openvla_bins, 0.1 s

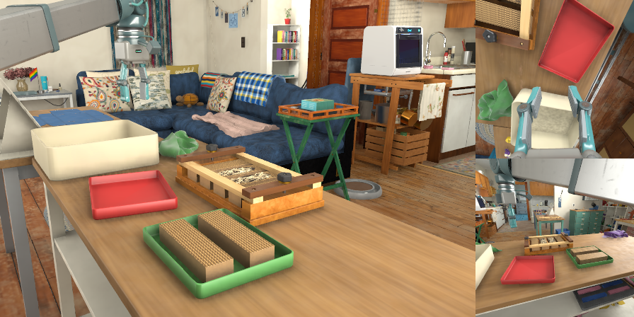R -264 -162 1070, 0 96 27, -65 20 -73, 46. Camera 1179, 0 -96 -27

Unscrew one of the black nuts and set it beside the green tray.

143 131 135 128 151 133 123
